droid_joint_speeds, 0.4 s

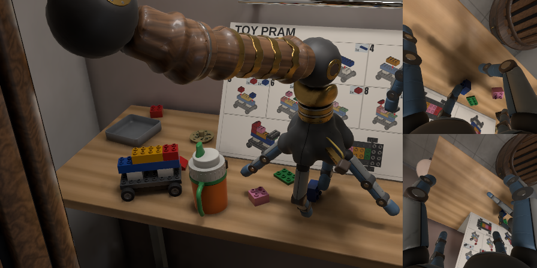R joints 70 38 -90 97 38 -95 -65, 604 -336 220, 0 0 -100, 0 100 0, 195, tips 0 -110 179, 109 0 179, 0 109 179, -109 0 179. L joints -85 38 92 63 -46 -65 21, 526 -118 37, 6 5 -100, -99 -13 -7, 63, tips 0 41 179, 144 0 159, 0 -41 179, -144 0 159. Torso joints 628. Base. Camera -314 -594 716, 66 58 -48, 62 -78 -10

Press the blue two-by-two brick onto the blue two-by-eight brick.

[0.00, 0.00, 0.00, 0.00, 0.00, 0.00, 0.00, 0.00, 0.000, 0.000, 0.000, 0.000, 0.000, 0.000, 0.000, 0.000, 0.000, 0.000, 0.000, 0.000, -0.14, -0.07, 0.09, 0.24, 0.12, -0.10, -0.13, 0.68, 0.000, 0.000, 0.000, 0.000, 0.000, 0.000, 0.000, 0.000, 0.000, 0.000, 0.000, 0.000, 0.000, 0.000, 0.000, 0.000]
